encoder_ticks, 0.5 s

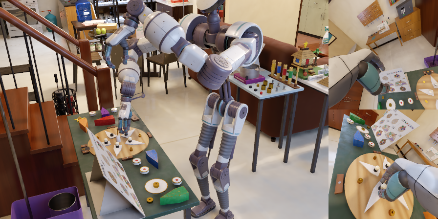R joints 52 69 -72 120 42 -40 29, 530 -248 852, 1 -1 -100, 83 55 0, 24, tips 21 36 153, 29 80 154, 6 80 154. L joints 100 26 -58 103 58 -108 62, 694 6 1371, -1 0 -100, -100 0 1, 50, tips 22 -23 153, 30 -93 155, 6 -93 154. Torso joints 548. Camera 1436 1262 1819, -56 -70 -43, -77 64 -3
2642,2828,1228,3413,2523,1590,2383,24,21,36,153,29,80,154,6,80,154,3184,2339,1387,3217,2706,823,2756,50,22,-23,153,30,-93,155,6,-93,154,548

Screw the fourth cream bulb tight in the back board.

2787,2823,1108,3320,3011,1639,1715,23,21,36,153,30,79,155,5,81,155,3186,2339,1389,3218,2707,821,2756,51,22,-22,154,30,-94,155,6,-93,155,547
